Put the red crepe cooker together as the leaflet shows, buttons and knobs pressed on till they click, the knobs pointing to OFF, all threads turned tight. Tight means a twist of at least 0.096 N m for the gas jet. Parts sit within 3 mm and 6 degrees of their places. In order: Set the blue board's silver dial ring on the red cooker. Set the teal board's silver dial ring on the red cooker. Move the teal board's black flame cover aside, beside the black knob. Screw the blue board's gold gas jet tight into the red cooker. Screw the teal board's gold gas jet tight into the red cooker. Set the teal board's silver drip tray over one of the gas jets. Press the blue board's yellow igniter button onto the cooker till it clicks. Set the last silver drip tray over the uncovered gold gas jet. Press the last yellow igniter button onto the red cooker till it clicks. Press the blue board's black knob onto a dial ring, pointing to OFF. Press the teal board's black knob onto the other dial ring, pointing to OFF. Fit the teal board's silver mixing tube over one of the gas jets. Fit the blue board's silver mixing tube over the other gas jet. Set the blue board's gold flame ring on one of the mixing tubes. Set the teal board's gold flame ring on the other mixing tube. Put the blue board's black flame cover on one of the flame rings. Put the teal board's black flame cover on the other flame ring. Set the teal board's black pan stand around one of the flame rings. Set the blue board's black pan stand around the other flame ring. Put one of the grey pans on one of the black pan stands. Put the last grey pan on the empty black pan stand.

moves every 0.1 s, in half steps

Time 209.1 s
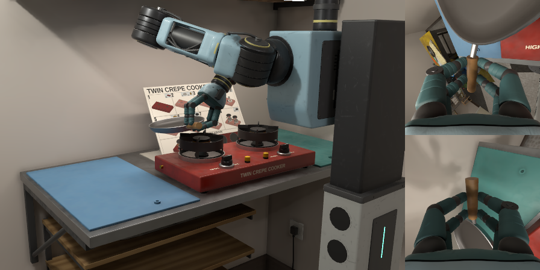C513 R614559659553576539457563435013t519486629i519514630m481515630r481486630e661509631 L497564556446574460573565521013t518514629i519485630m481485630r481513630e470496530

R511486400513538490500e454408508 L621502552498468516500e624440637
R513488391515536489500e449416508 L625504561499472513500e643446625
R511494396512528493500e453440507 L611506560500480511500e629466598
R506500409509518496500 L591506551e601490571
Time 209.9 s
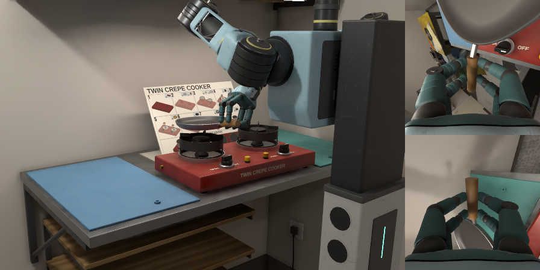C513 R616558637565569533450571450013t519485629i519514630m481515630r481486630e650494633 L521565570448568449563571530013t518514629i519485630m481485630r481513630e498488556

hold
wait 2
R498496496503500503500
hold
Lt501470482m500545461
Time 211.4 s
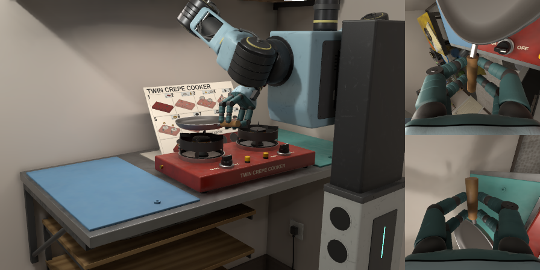C513 R616558637564569533449571450013t519485629i519514630m481515630r481486630e650494633 L521565570448569450563571531013t519514629i519485630m481485630r481514630e498488556

R500498496 L500532496
L500534496
L499530498505500502500
L499522498
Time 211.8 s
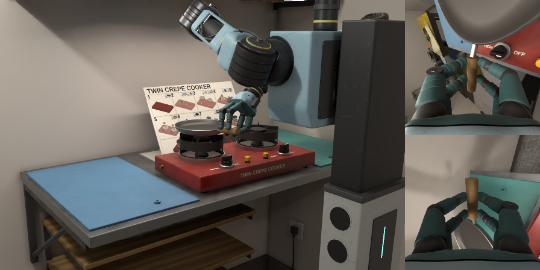C513 R616558637564569533449571450013t519485629i519514630m481515630r481486630e651494633 L521571570446569452561571534013t519514629i519485630m481485630r481514630e499491558

Rt500530482i500455461m500455461 L501512497
hold
L500500496503500503500
hold
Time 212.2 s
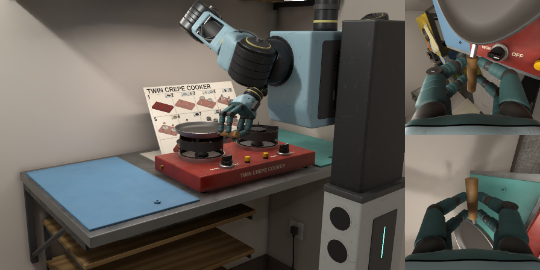C513 R616558637564569533449571450013t519485629i519514630m481515630r481486630e651494633 L521573570446569452561571534013t519514629i519485630m481485630r481514630e500492559

hold
hold
L498500496500500500500t500484493i500528484m500528484r500474486
Lt500499500i500499500m500501500r500501500
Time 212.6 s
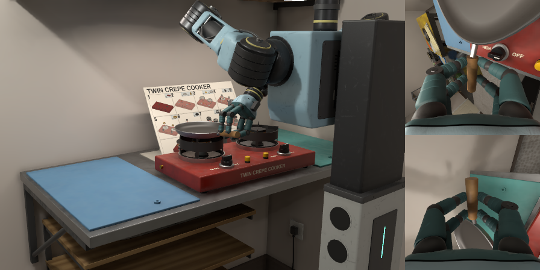C513 R616558637564569533449571450013t519485629i519514630m481515630r481486630e651494633 L521573570446569452561572534013t519515630i519485630m481484630r481514630e500492559

Lt500502500i500498500m500498500r500502500
L501500497503500501500t500504500i500496500m500496500r500504500
Lt500506500i500494500m500494500r500507500
Lt500508501i500493500m500494500r500508500
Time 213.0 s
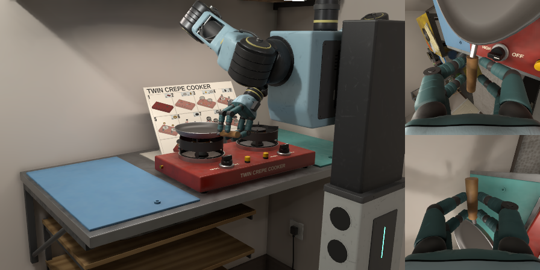C513 R616558637564569533449571450013t519485629i519514630m481515630r481486630e650494633 L521573570446569452561572535024t519520630i519480631m481479630r481520630e500492559

Lt500505501i500495500
Lt500502501
hold
hold
L505490502
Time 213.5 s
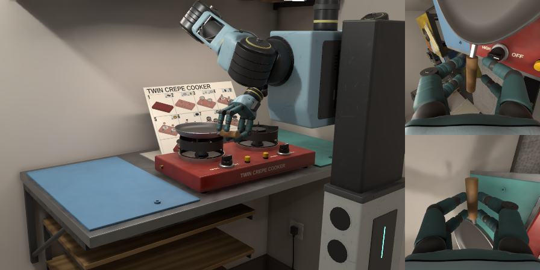C513 R616558637564569533449571450013t519485629i519514630m481515630r481486630e650494633 L521573570446569452561572535031t519524631i519476631m481476631r481524630e500492559

L515474511
L512454514503500497500
L498438510509500490500
R489498489 L466432501516500482500
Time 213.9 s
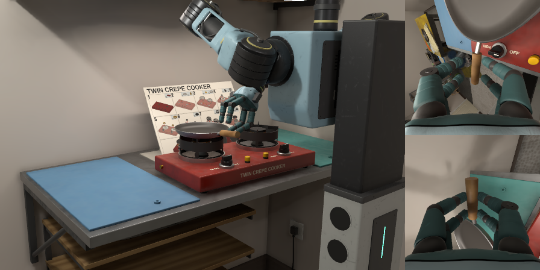C513 R616558637564569533449571450013t519485629i519514630m481515630r481486630e650494633 L523565572448572454563569537031t519524631i519476631m481476631r481524630e500489557

R471500477 L433436495523500473500
R445502460 L406444492527500467500
R421508444e383468520 L390454491530500464500
R402512430e348452509 L384462492531500465500
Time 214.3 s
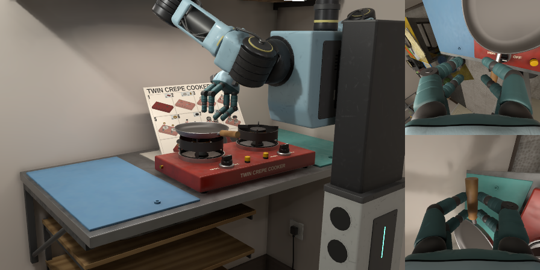C513 R607559631565569533450571451013t519485629i519514630m481515630r481486630e640490636 L508557572463587467574549546031t519524631i519476631m481476631r481524630e483482539

R394514421e317412470 L384466492533500465500
R390514418e304394430 L384470492533500465500
R390514418e311406405 L383472490533500465500
R390514418e336440401 L383478490533500465500
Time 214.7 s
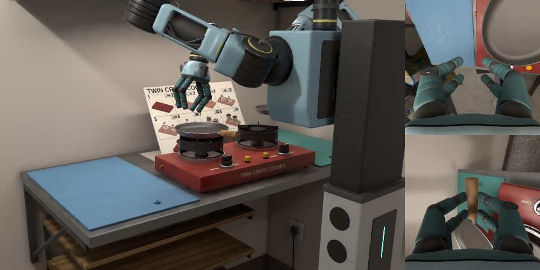C513 R589562618565568533450572451013t519485629i519514630m481515630r481486630e609476628 L489552571482597484582523553031t519524631i519476631m481476631r481524630e469486514

R392516422e358472409 L381486491531500465500
R401514428e386494424 L389496494527500471500
R416512439e415506442 L403504495519500479500
R443508457e442510459 L429508497512500488500
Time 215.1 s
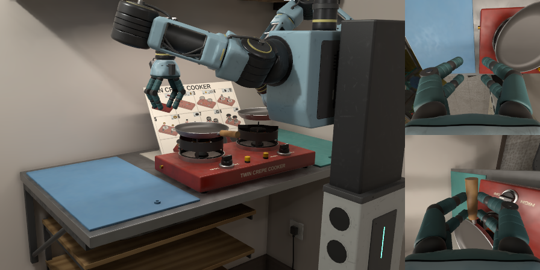C513 R573564607565568533450571451013t519485629i519514630m481515630r481486630e588473615 L472552571499600499584502555031t519524631i519476631m481476631r481524630e465495496

R470504475502500504500e468506476 L462506496
R489500489t500530483i500455460m500455460r500544461e486502488
Re496500495 L500498500
R502498499
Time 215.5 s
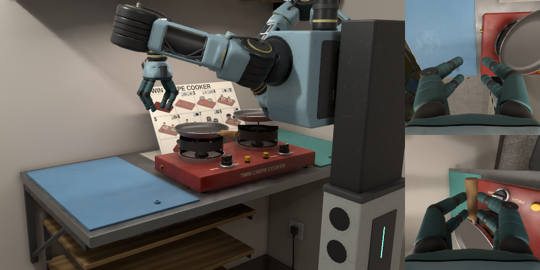C513 R571565605565569533450571451013t519485629i519514630m481515630r481486630e584474612 L468552571500600500584500555031t519524631i519476631m481476631r481524630e465497493

hold
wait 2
R503498501 L504498498
R505498502 L506498500
hold
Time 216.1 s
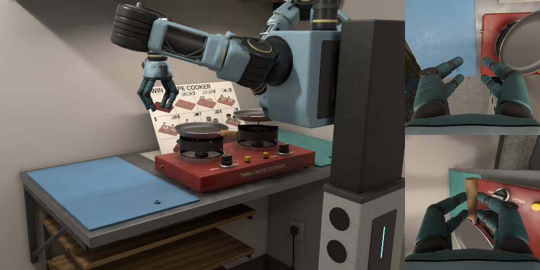C513 R571565605565569533450571451013t519485629i519514630m481515630r481486630e584474612 L468552571500600500584500555031t519524631i519476631m481476631r481524630e465497494

L504498500
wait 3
L504498498
hold
hold
R501512497504502505500e489494479
R500524496508502508500e479488461
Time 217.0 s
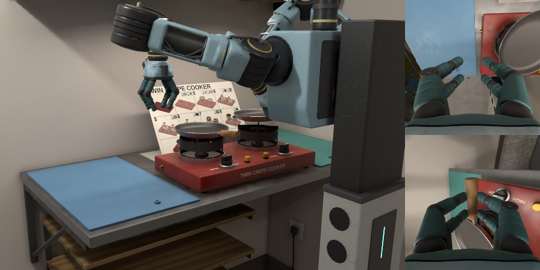C513 R571565605564569533449571451013t519485629i519514630m481515630r481486630e584474611 L469552571500600500584500555031t519524631i519476631m481476631r481524630e465496494

R500532496508502508500e472492458
R501532497e474500468
R502528499e479506481
R502522499e485508489
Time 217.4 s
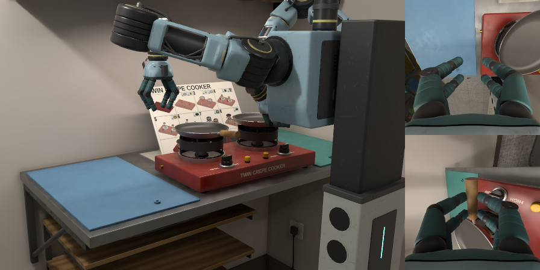C513 R571571605563570534447571453013t518485629i519514630m481515630r481486630e580473606 L469552571500600500584500555031t519524631i519476631m481476631r481524630e465496494

R502512499e491506493
Re494502496
hold
hold
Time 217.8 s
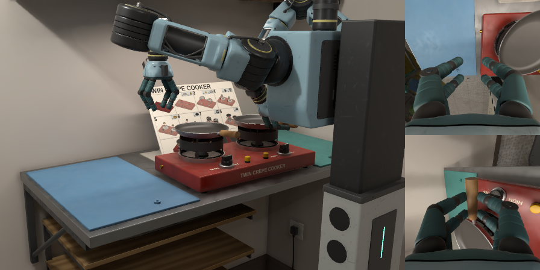C513 R571573605563570534447571453013t519485629i519514630m481515630r481486630e579474605 L469552571500600500584500555031t519524631i519476631m481476631r481524630e465496494

hold
R502500499500500500500t500523489i500463473m500462472r500537473
Rt500508497i500485493m500485493r500515493
Rt500499500i500501500m500501500r500499500
Rt500497500i500503500m500503500r500497500
Rt500496500i500505500m500505500r500496500
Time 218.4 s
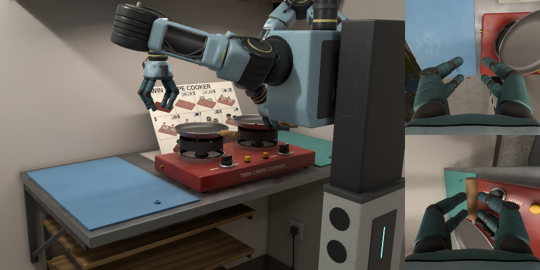C513 R571573605563570534447571453018t519483630i519516631m481517630r481483630e579474605 L469552571500600500584500555031t519524631i519476631m481476631r481524630e465496494

Rt500493500i500508500m500507500r500493500
Rt500493500r500493500
R504500498t500496501r500495501
Rt500499501
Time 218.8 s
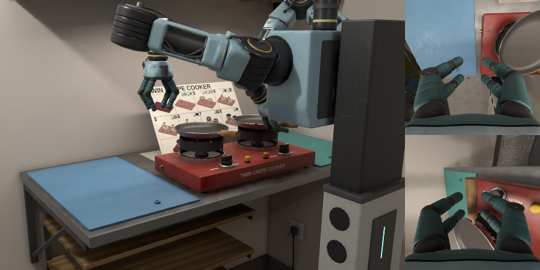C513 R571573605563570534447571453032t519475630i519524631m481523631r481476631e579474605 L469552571500600500584500555031t519524631i519476631m481476631r481524630e465496494

hold
R499496498
R491484493
R480468489
R485450495498500505500
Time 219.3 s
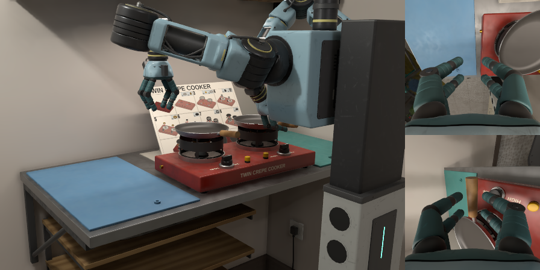C513 R569571604563570534447571453032t519476631i519524631m481524631r481476631e579473605 L469552571500600500584500555031t519524631i519476631m481476631r481524630e465496494

R496438512494498511500
R514436544488498522500
R527438575481498532500
R536446602477498538500
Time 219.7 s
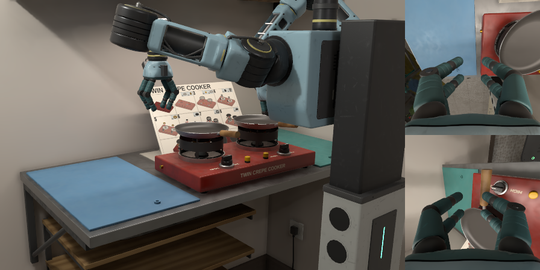C513 R569561609555578530440562449032t518476631i519524631m481524631r481476631e593465609 L468552571500600501584500555031t519524631i519476631m481476631r481524630e465496494

R540456613475496543500
R543462619473494546500e695526579
R544466621475494545500e702570585
R545470624475496545500e698610580
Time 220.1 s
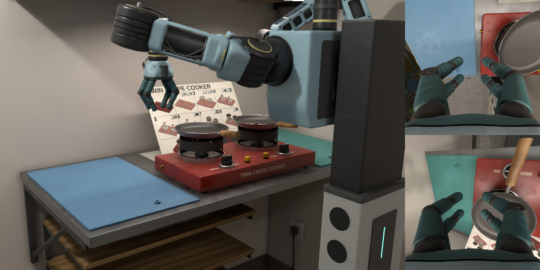C513 R575554628532593517429536439032t518476631i519524631m481524631r481476631e624466622 L469552571500600501584500555031t519524631i519476631m481476631r481524630e465496494

R546476626477496544500e678634563
R546486626479496543500e647640541
R545494620479498539500e612634525
R540504602485498528500e571604514
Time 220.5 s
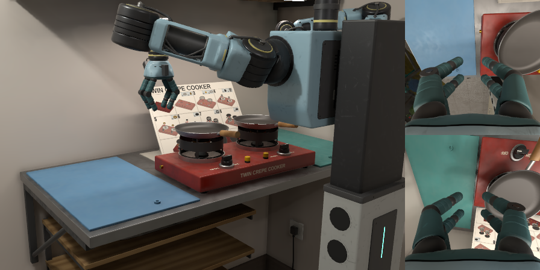C513 R580551648507600504425508434032t518476631i519524631m481524631r481476631e651488631 L469552571500600500584500555031t519524631i519476631m481476631r481524630e465497494

R532508582492500516500e536568509
R521508552
hold
hold
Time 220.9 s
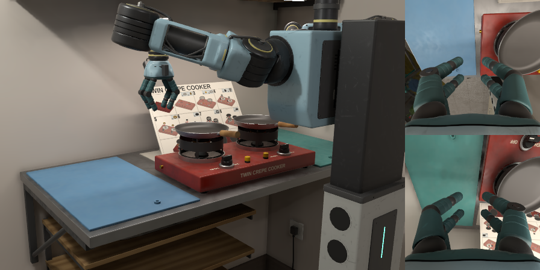C513 R584552659500600499425499434032t519476631i519524631m481524631r481476631e656497632 L469552571500600500584500555031t519524631i519476631m481476631r481524630e465496494

R500500500
hold
hold
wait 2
R498498494
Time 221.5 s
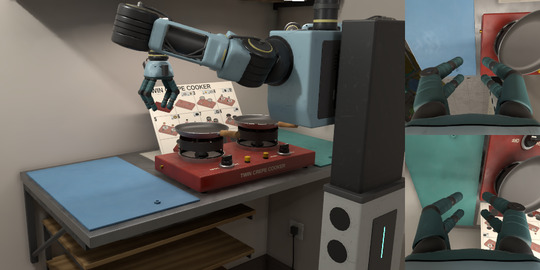C513 R584552660500600500425500434032t519476631i519524631m481524631r481476631e656497632 L469552571500600500584500555031t519524631i519476631m481476631r481524630e465496494

hold
hold
hold
hold
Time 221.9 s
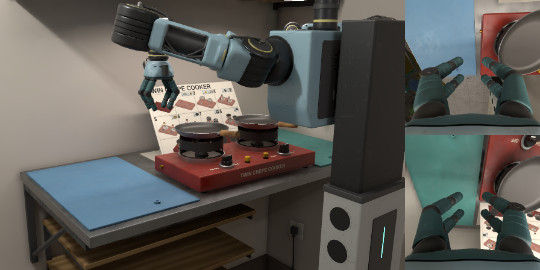C513 R584552659500600500425500434032t519476631i519524631m481524631r481476631e656497632 L469552571500600500584500555031t519524631i519476631m481476631r481524630e465496494

hold
hold
hold
hold
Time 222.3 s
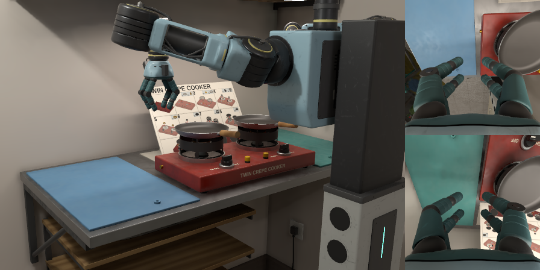C513 R584552659500600500425500434032t519476631i519524631m481524631r481476631e656497632 L469552571500600500584500555031t519524631i519476631m481476631r481524630e465496494

hold
hold
hold
hold
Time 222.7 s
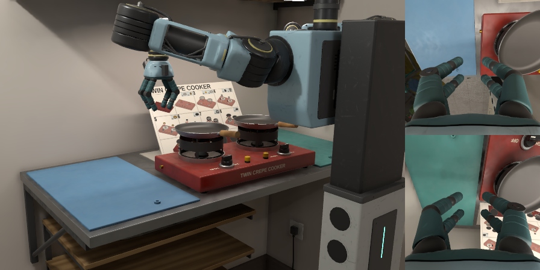C513 R584552659500600500425500434032t518476631i519524631m481524631r481476631e656497632 L469552571500600500584500555031t519524631i519476631m481476631r481524630e465496494

done
